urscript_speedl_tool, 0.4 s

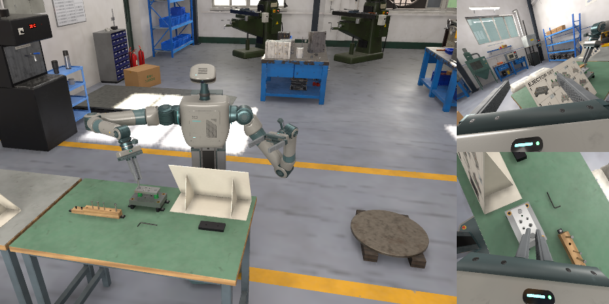R -494 985 1709, 29 91 -30, -71 0 -70, 14. L 163 818 1733, -72 7 -69, -68 13 72, 128. Base. Camera 2002, 0 44 90, 100 1 0

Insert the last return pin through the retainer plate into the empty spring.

speedl(in_tool([-0.033, -0.001, 0.073, 0.00, 0.00, 0.00]), a=5) # right
rq_move(255) # right
speedl(in_tool([0.000, 0.000, 0.000, 0.00, 0.00, 0.00]), a=5) # left
rq_move(0) # left
set_base([0.000, 0.000, 0.000])
